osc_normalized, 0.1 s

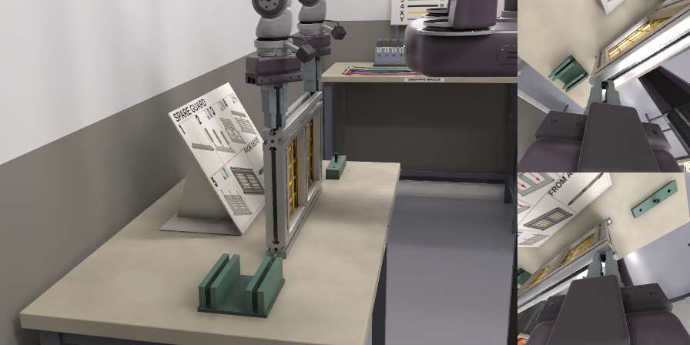R 379 -196 273, 0 0 -100, -41 -91 0, 11. L 382 204 272, 0 0 -100, -73 -68 0, 11. Base. Camera 99 1432 537, 24 -93 -28, -97 -24 -3

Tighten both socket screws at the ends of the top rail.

[0.000, 0.000, 0.000, 0.003, 0.006, -0.348, 1.00, 0.000, 0.000, 0.000, 0.000, 0.000, 0.000, 1.00, 0.000, 0.000, 0.000]
